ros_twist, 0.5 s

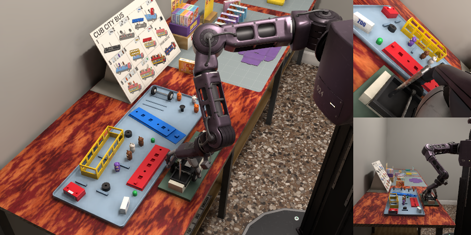R 474 -98 46, 2 0 -100, 75 -66 2, 81, tips 12 -10 103, 20 91 104, 5 98 103, -8 36 47, -18 35 43. Base. Camera 717 696 987, -20 -73 -66, -97 26 0

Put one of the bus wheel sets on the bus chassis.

twist: {linear: {x: 0.000, y: 0.000, z: 0.037}, angular: {x: 0.00, y: 0.00, z: 0.00}}
gripper: {position: 0.081}
thumb: {thumb_x: -0.001, thumb_y: 0.001, thumb_z: 0.001}
index: {index_x: 0.000, index_y: 0.000, index_z: 0.000}
middle: {middle_x: 0.000, middle_y: 0.003, middle_z: 0.000}
ring: {ring_x: 0.000, ring_y: 0.000, ring_z: 0.000}
little: {little_x: 0.000, little_y: 0.000, little_z: 0.000}
cmd_vel: {linear: {x: 0.000, y: 0.000}, angular: {z: 0.000}}
